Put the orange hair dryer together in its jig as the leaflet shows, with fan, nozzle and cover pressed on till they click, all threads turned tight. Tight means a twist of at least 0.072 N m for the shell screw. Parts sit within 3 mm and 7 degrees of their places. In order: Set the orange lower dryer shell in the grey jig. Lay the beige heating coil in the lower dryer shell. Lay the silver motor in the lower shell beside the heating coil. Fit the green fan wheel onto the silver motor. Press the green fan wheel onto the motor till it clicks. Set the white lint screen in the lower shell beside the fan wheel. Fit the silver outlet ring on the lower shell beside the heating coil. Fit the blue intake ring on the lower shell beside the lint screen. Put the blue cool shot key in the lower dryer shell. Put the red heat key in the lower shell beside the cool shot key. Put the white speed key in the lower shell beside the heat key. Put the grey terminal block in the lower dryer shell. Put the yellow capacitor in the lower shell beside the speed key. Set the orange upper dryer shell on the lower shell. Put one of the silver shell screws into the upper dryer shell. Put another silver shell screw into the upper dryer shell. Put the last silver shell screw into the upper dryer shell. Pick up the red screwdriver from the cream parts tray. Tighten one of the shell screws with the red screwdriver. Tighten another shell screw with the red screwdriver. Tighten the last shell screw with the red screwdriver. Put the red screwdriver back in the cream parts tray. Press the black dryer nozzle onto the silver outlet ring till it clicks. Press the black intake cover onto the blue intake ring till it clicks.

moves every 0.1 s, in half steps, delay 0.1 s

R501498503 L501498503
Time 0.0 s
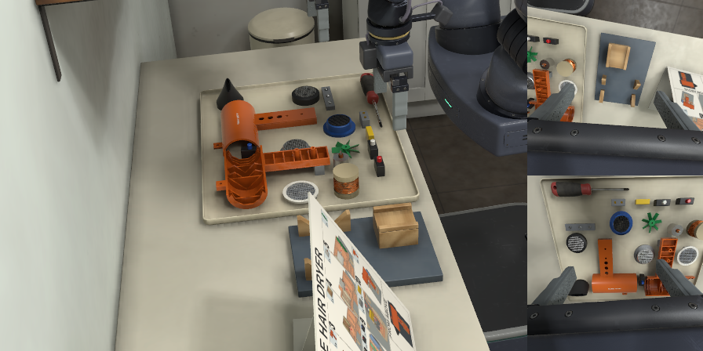C535 R510700660500600500514500401110e562623716 L535691561500600500514500401110e605621595

B500503500
B500511499
B500521497
B499532496
B499542495
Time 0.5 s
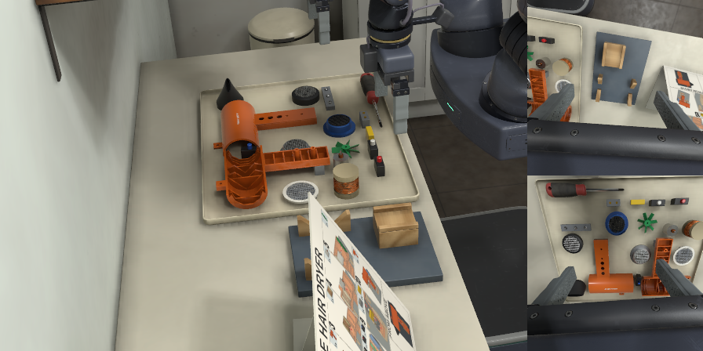C535 R511700655500600500514500401110e563623712 L535690556500600500513500401110e605621591

B499551494
B500558493
R503500499 B500564493
B499566493
B499567492
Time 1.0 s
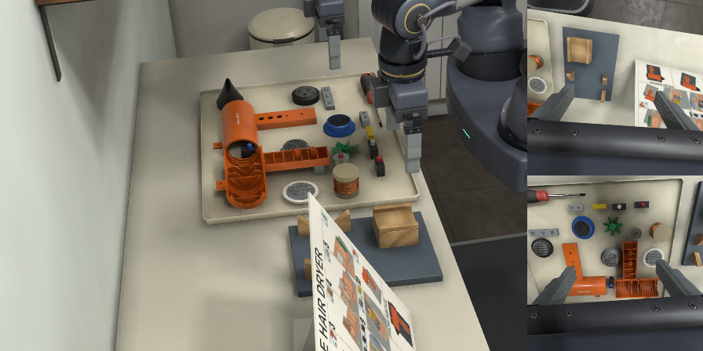C535 R515700628500600500511500401110e568623686 L537691528500600500511500401110e607621564

B499567492
B500567492
B500563493
B499557493
B499550494
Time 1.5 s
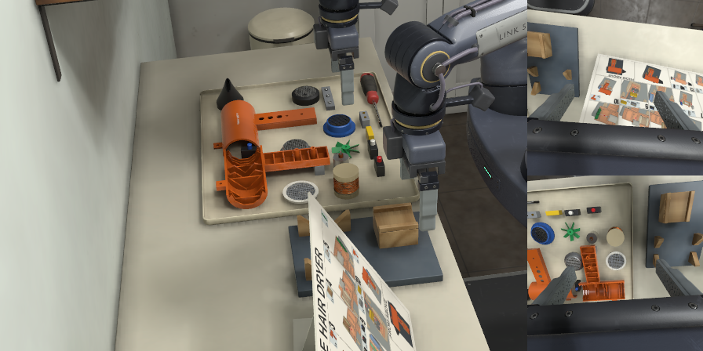C535 R519700596500600500508500400110e573623652 L537691495500600500508500400110e609621529

B499541495
B500534496
B500523498
B500511499
hold
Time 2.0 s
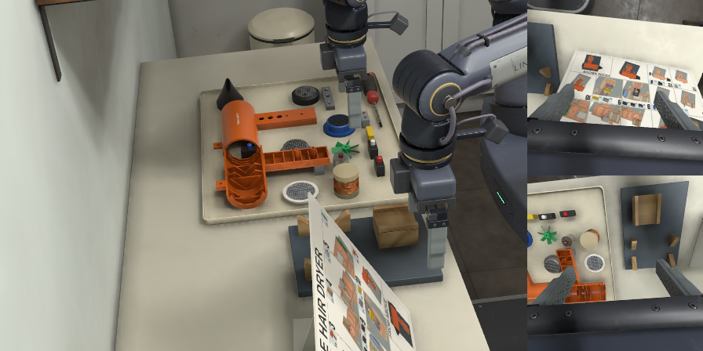C535 R520700579500600500507500400110e576623632 L538691478500600500507500400110e610621509

hold
hold
hold
hold
hold
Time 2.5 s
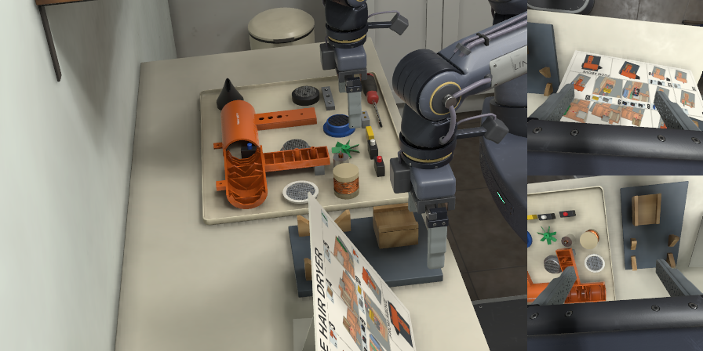C535 R520700580500600500507500400110e576623631 L538691478500600500507500400110e609621508

hold
L501496503
R501488503e498490499 L501486503e498490499
R501472503e498474499 L501472503e498474499
R502464501e498466499 L504466501e498464499
R504472501e499470497 L504472501e498470499
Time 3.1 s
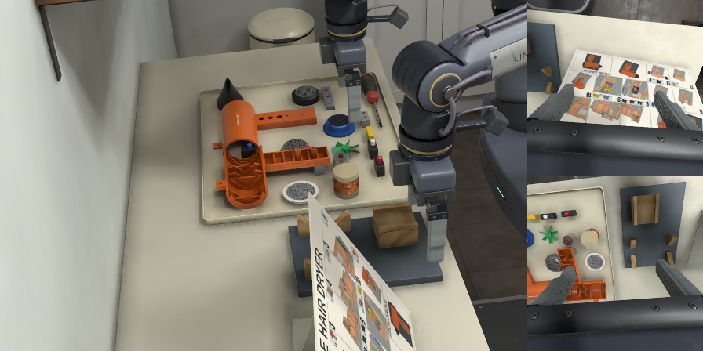C535 R520696580500600500507500400110e576620631 L537687478500600500507500400110e610619508

R503484503 L501482503
L501494503
R501498503
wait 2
E499500
E484500
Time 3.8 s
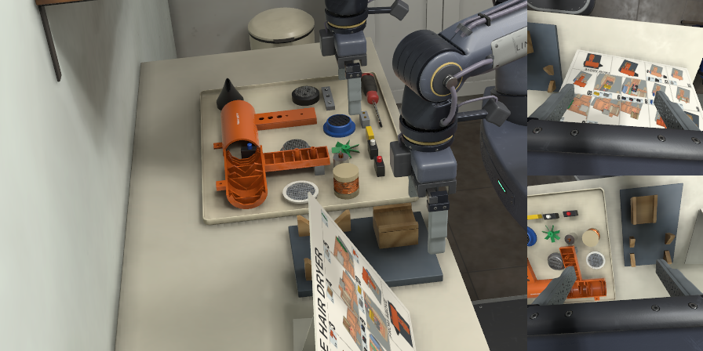C535 R520694580500600500507500400110e576617631 L538684478500600500507500400110e610615508

E456500
E424499
E402499
E401499
E421499
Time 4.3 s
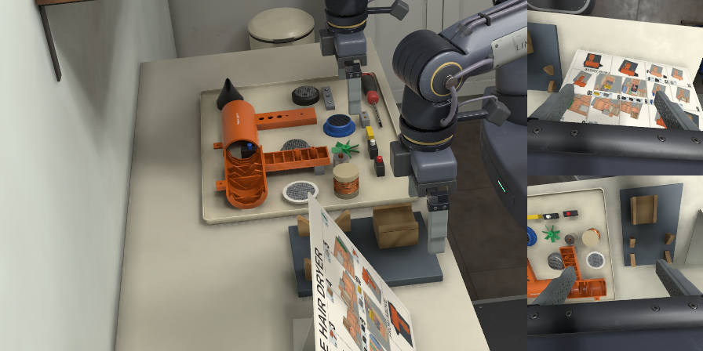C535 R520694580500600500507500400110e576617631 L538684478500600500507500400110e610615508

E452499
hold
hold
hold
hold
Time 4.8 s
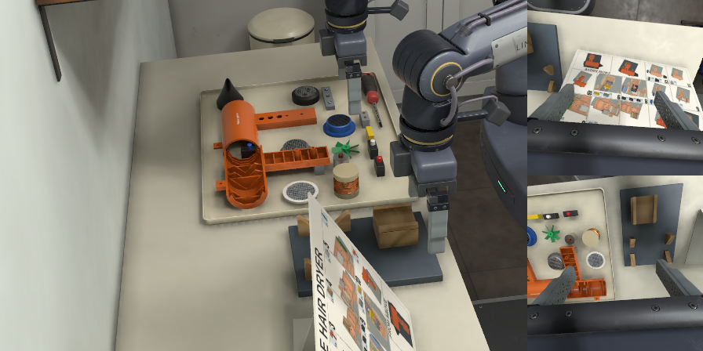C535 R520694580500600500507500400110e576617631 L538684478500600500507500400110e610615508

hold
hold
R490514512
R479530525
R465548540
R457560550500500500460
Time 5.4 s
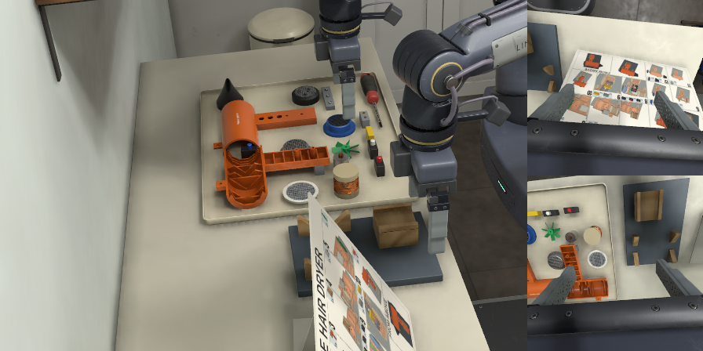C535 R517698583500600500507500400110e575617632 L538684478500600500507500400110e610615508

R452568555500500500460
R450570555500500500460
R448570556
R447572558
R447570558498500502472
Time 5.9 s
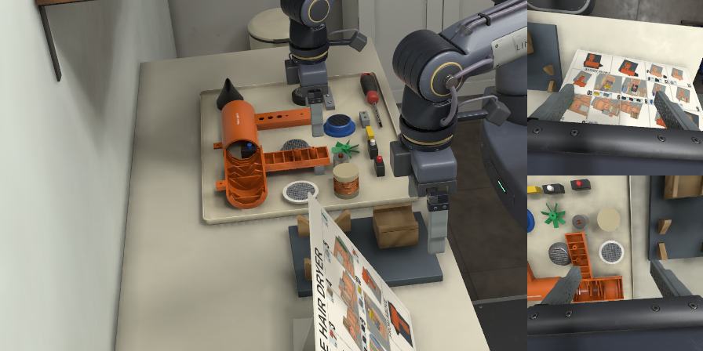C535 R503717597501600500507500400087e564623633 L538684478500600500507500400110e610615508

R448570556
R448572556
R450570555
R454564553
R456558546
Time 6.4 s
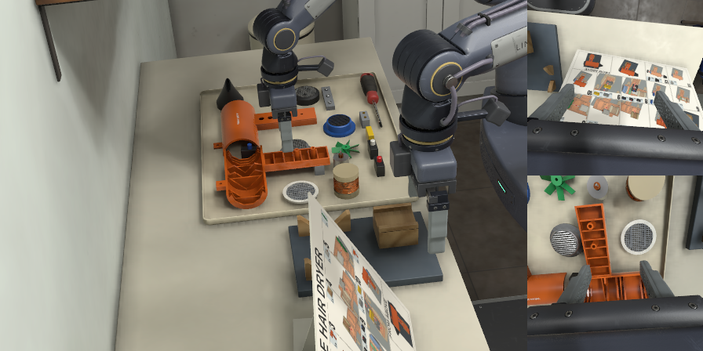C535 R489736611500600500507500400066e552634636 L537684478500600500507500400110e610615508

R467546536
R478528523
R490512512
R499504504
hold
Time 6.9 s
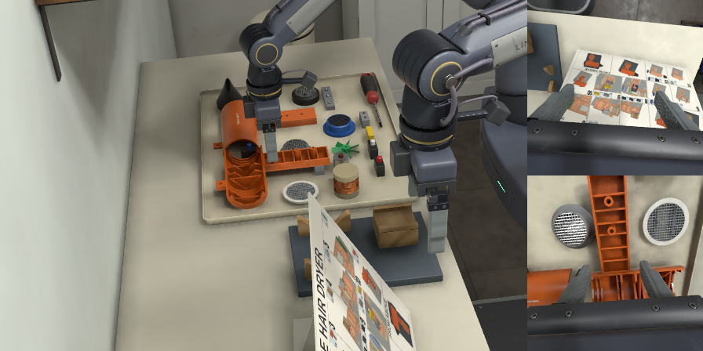C535 R482745618500600500507500400066e544642639 L538684479500600500507500400110e610615508

R502498502
hold
hold
R502496502
R504496501
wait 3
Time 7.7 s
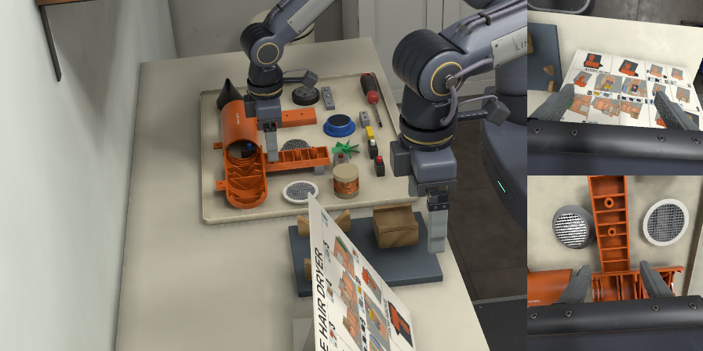C535 R483745618500600500507500400066e545642639 L538684479500600500507500400110e610615508

R500518500
R500536500
R500542502
R500534502
R500518502
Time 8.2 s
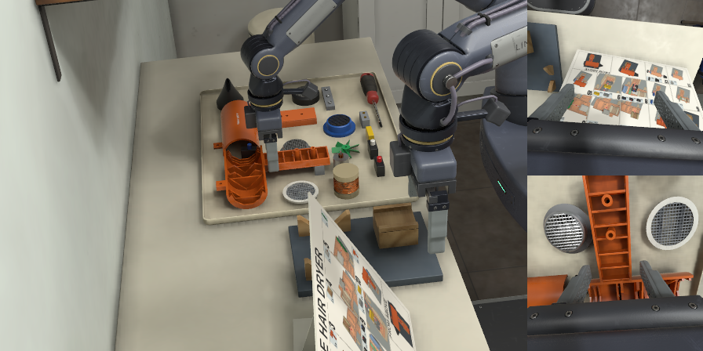C535 R482752618500600500507500400066e542645638 L537684478500600500507500400110e610615508

R502506502
hold
R502498502500498500474
hold
R500498500500500500500
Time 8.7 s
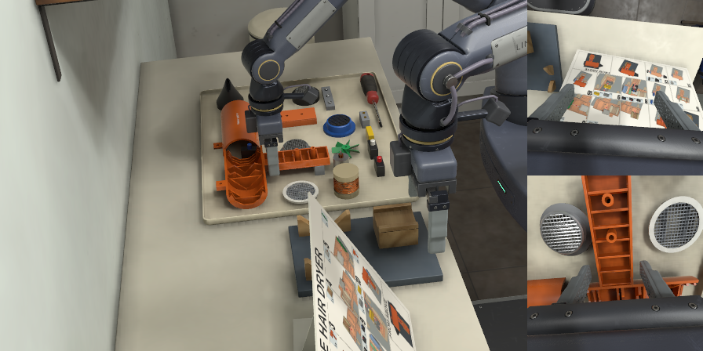C535 R482753618500600500508500400066e541647638 L538684479500600500507500400110e610615508

hold
hold
R502498502
hold
R502498502500500500495
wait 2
R502476502
R502454500
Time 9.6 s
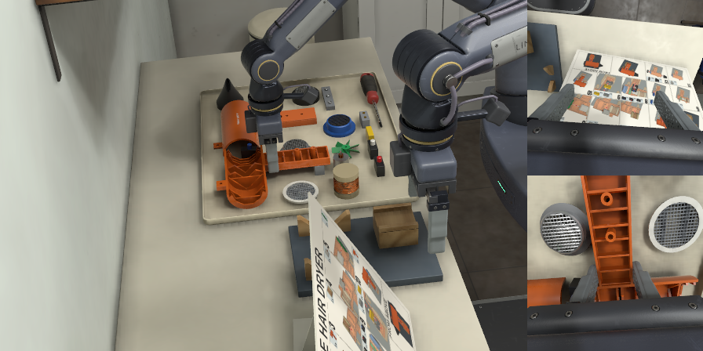C535 R482753618500600500507500400045e541647638 L538684479500600500507500400110e610615508

R505442493
R511444485
R521456471498500500500
R530472457
R540482438496500499500
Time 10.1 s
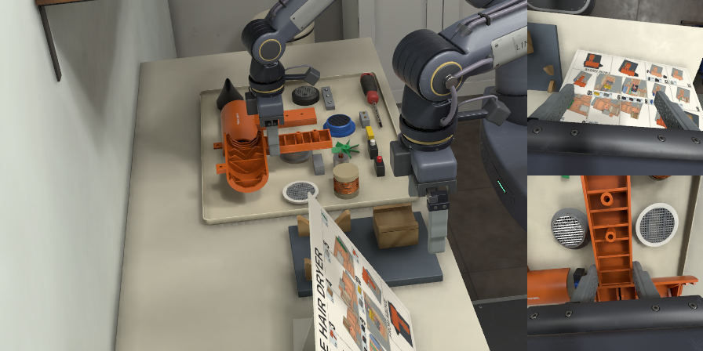C535 R485741615500600500507500400045e547640637 L538684479500600500507500400110e610615508

R551486422496500499500
R557488412496500499500
R559486410496500501500
R559486412494500499500
R559486410494500499500
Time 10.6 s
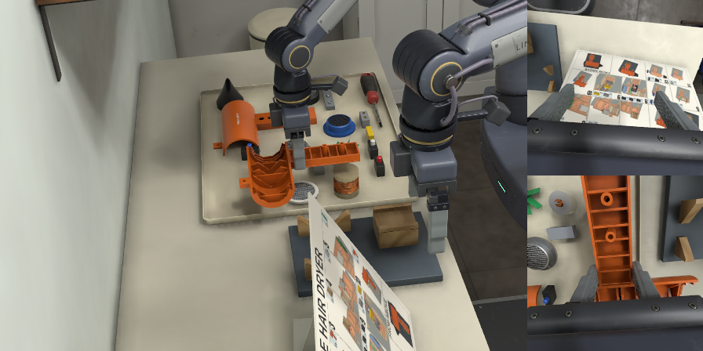C535 R497738594500600497507497400045e553634629 L538684478500600500507500400110e610615508

R559488410494500499500
R559492410
R559498412496500499500
R554504417494500499500
R545514433
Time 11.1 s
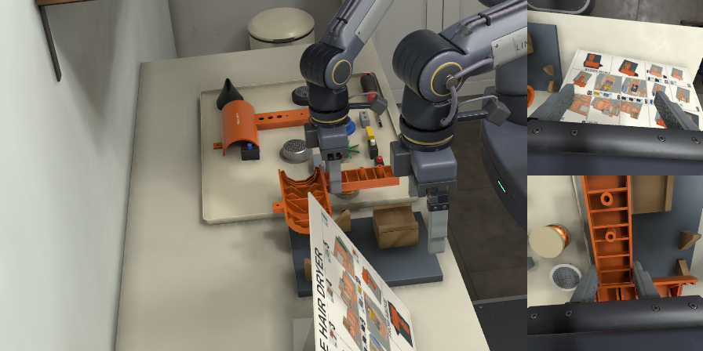C535 R513736570501600492507492401045e559631618 L538684478500600500507500400110e610615508

R533522452496500501500
R522528471
R510528488
R505518497
hold
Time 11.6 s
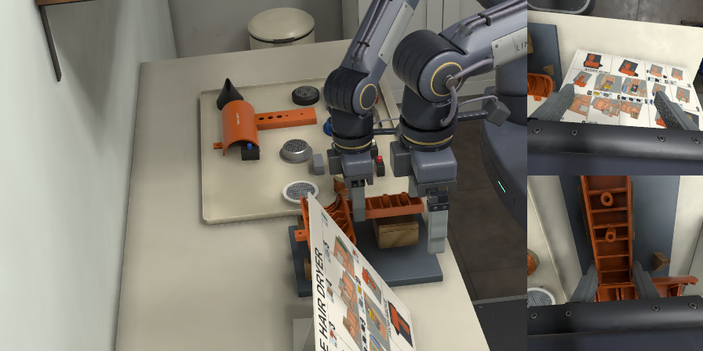C535 R520742558501599490507490401045e559634610 L538684478500600500507500400110e610615508

hold
hold
R500498502
R498502502
R498508502
R501508504
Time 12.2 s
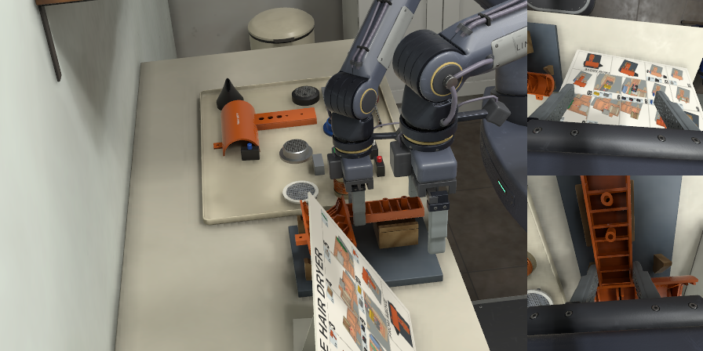C535 R520743558501599490507490401045e559635610 L538684478500600500507500400110e610615508

R501506504
R501504504502500502500
R501502504506500501500
R503500504509500502500
R503500504511500502500
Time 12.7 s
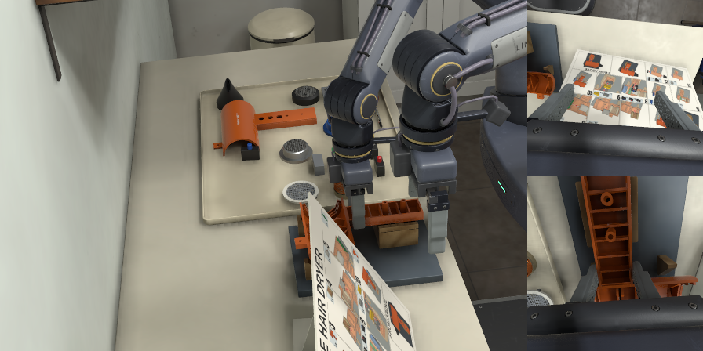C535 R520745558501600493507493400045e559636608 L538684478500600500507500400110e610615508

R500502502511500502500
R500504502508500500500
R502506502504500501500
R502506502
R502504502
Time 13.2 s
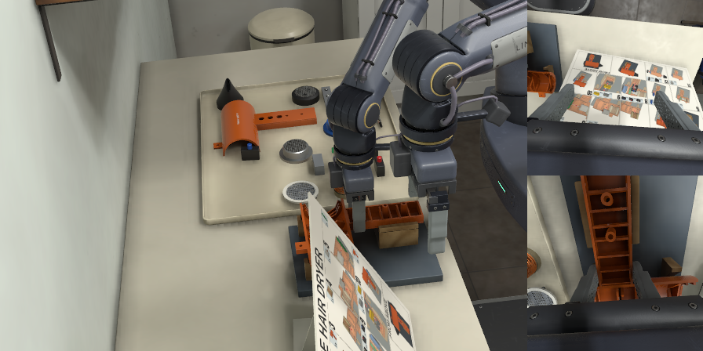C535 R520746558500600500507500400045e560637604 L537684478500600500507500400110e610615508

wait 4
R500500502
hold
R500500502500500500500
hold
hold
R500500502500500500511
hold
hold
hold
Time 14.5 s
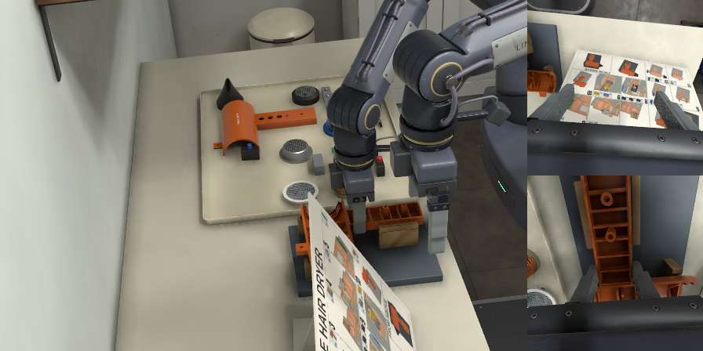C535 R520747558500600500507500400050e560638603 L538684478500600500507500400110e610615508

hold
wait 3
R503478504 L492504520
R501458506500502502500 L480510539
R499454516499508506500 L467516558
R500466531500516508500 L458520572500500500460
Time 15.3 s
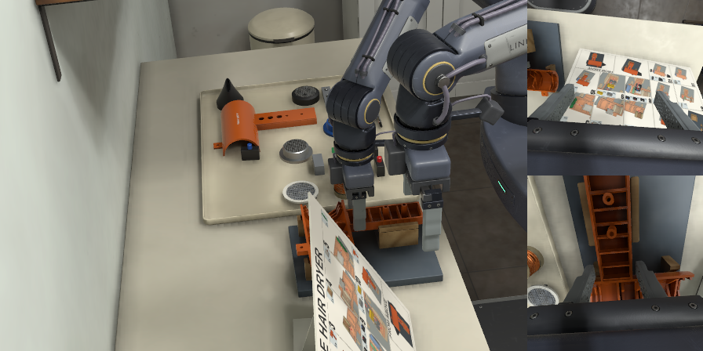C535 R520743559499600500506500400056e561635605 L535686482500600500507500400110e609615508

R499480545500522512500 L453522579500500500460
R499490555502528518510 L449524586500500500460
R500496559502530520500 L451524586500500502460
R499496564502532520500 L451526586500500502467
R499498566504532520500 L449526586
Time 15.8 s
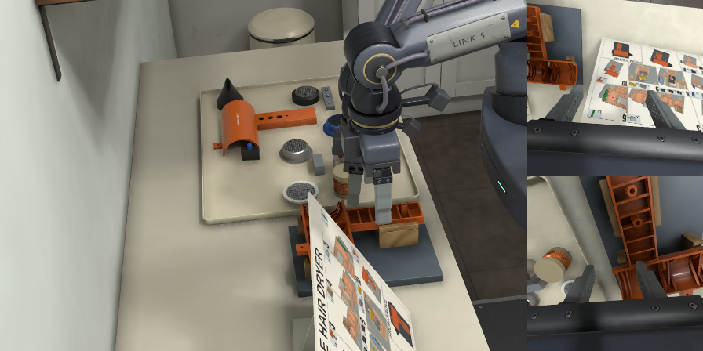C535 R520738570487599502485500401056e570627608 L522692503500600500507500400078e599616509

R500498567506532521500 L448524584
R500502567508532521500 L455522577
R501506565508532519500 L463520565
R501510563510530516500 L473522548
R502512559509528514500 L481528537
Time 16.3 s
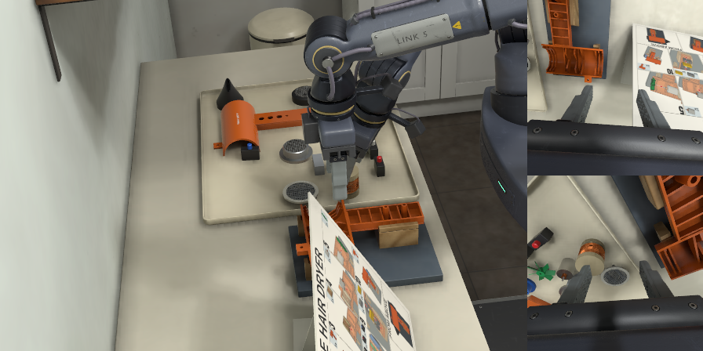C535 R519739588471595514457500410066e581623603 L510699523500600500507500400060e585620514

R501508545507522513500 L487540525
R503506532506516509500 L488548523
R502502518 L492546518
L496534511
L499518506
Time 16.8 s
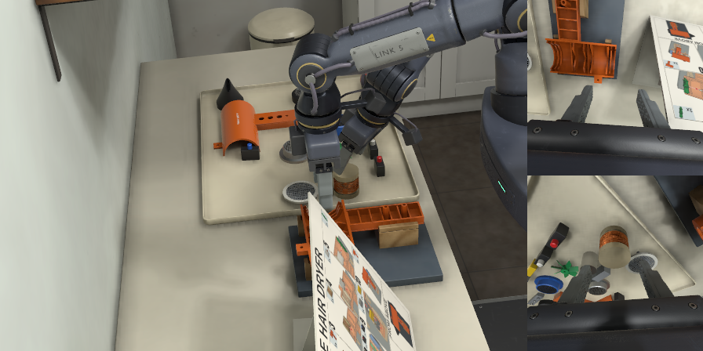C535 R519741598466591525441500419066e586626595 L505710530500600500507500400060e577623516

hold
hold
L502498502
hold
R502502502500506500500
R502504502500514500500
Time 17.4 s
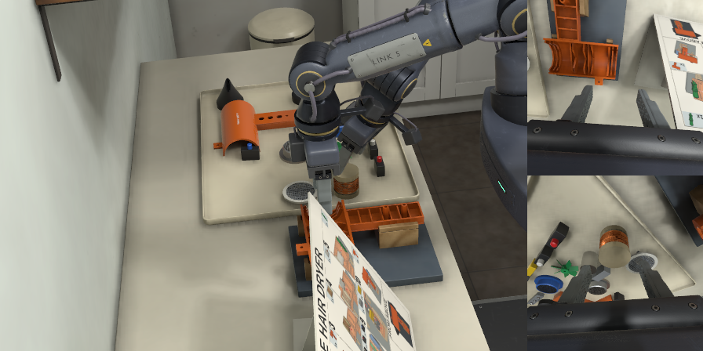C535 R519741598466591525441500419066e586626595 L505712531500600500507500400060e576624516

R500506500500518500500
R500510500500518500500
R500522502500516500500
R502534502498512500500
R502542500
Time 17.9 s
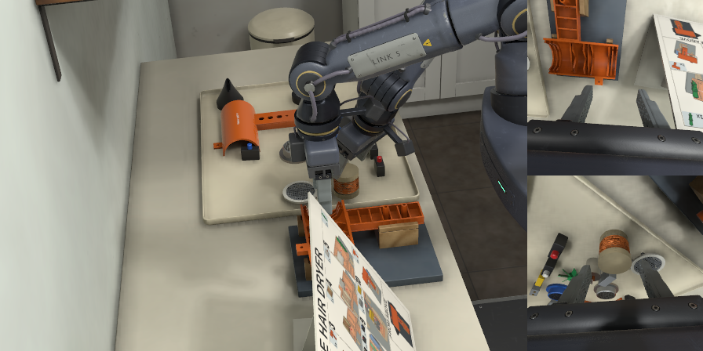C535 R519745598470591530430501429066e584630591 L505712531500600500507500400060e576624516

R502542500500502500500
R502538502
R502530502
R502518502
hold
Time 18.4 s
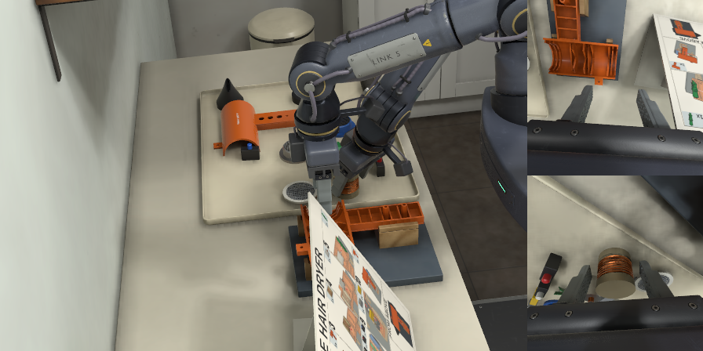C535 R519755598471591531428501430066e580637586 L505712531500600500507500400060e576624516

hold
R500498502500500502478
hold
R502498502
hold
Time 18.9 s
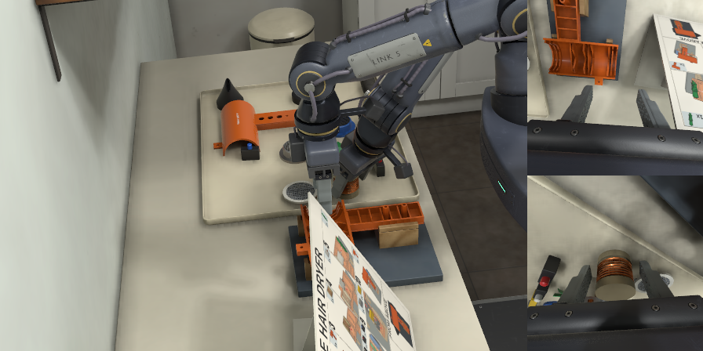C535 R519755598470590531428500430062e580638585 L505712531500600500507500400060e576624516

hold
hold
hold
R500498502498500500494
hold
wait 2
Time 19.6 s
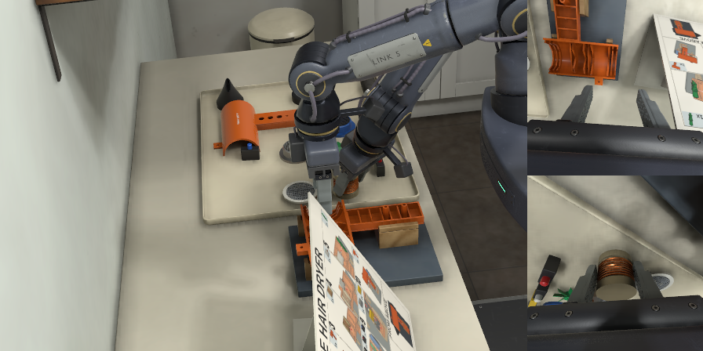C535 R519755598470591530428500430049e580637585 L505712531500600500507500400060e576624516

R502478500500502498500
R501456496497502496500
R501448485490506492500
R499450476485510487500
R498460470482512483500
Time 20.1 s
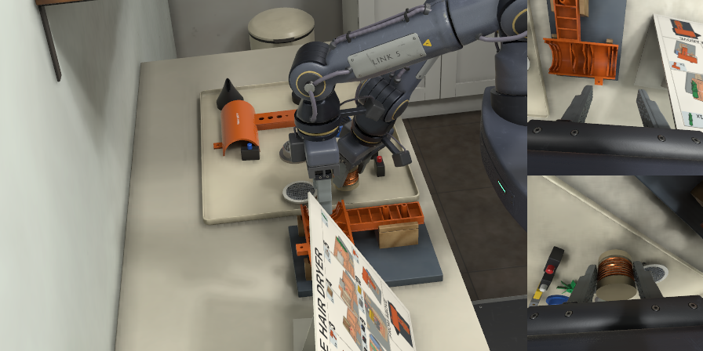C535 R519748596474592528427500432049e581632591 L505712531500600500507500400060e576624516

R497468464477512480500
R496470462476514481500
R495468458474514481500
R497468456472514481500
R497470458472514481500
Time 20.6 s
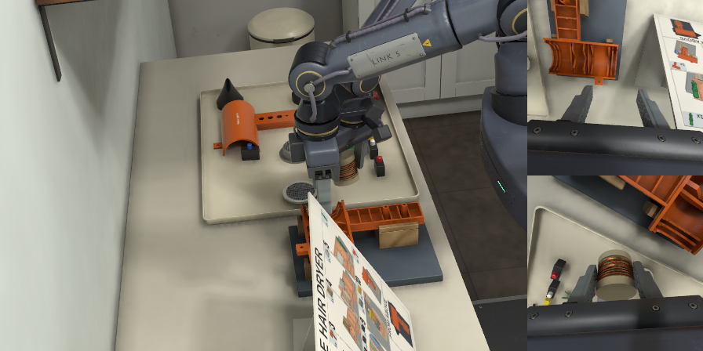C535 R518739586493599510419500441049e573627605 L505712531500600500507500400060e576624516

R495470456472516481500
R495472456470516482500
R495476456470514484500
R495480456470514486500
R494486454468514486500
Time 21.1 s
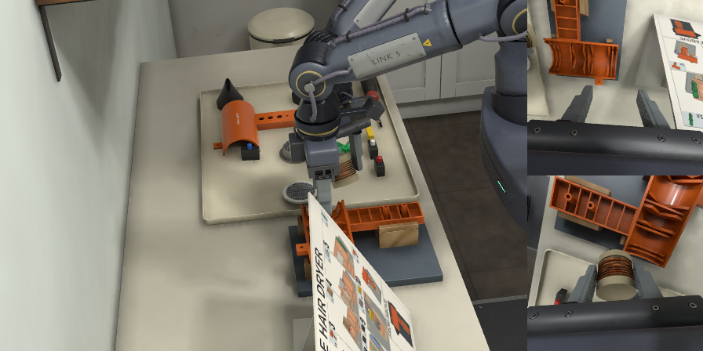C535 R516732574509598484412500453049e565627615 L505712531500600500507500400060e576624516

R493492455468516486500
R491496457468516486500
R493498457467516487500
R493498457467514489500
R491496455467514490500
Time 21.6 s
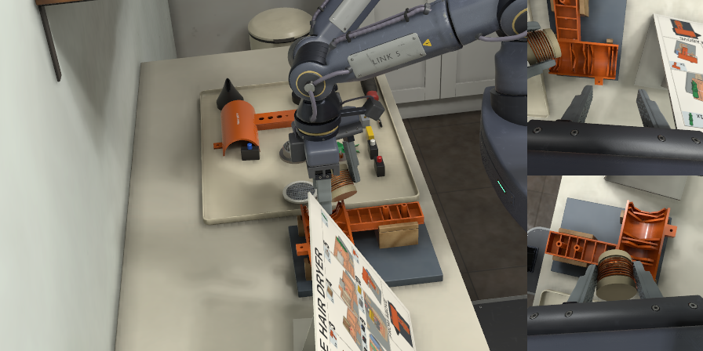C535 R514730562517588455406500466049e557631622 L505712531500600500507500400060e576624516

R491496455468516492500
R491498457466516493500
R491500457466516493500
R489502457466514493500
R489508457466514495500
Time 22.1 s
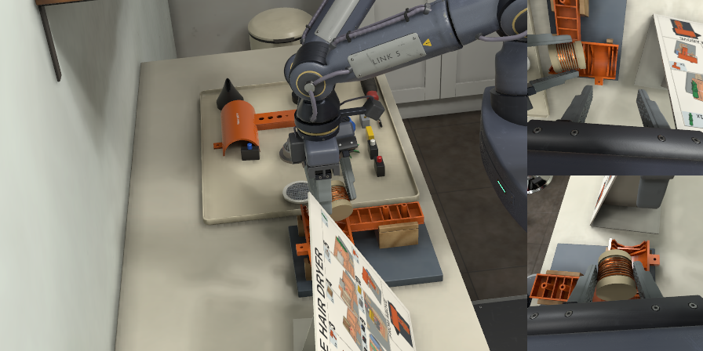C535 R511730550515569429402500479049e548639630 L505712531500600500507500400060e576624516

R487510460466514495500
R491512465471514496500e457564538
R492514473475512497500
R496522482484508499500
R498528492492504500500
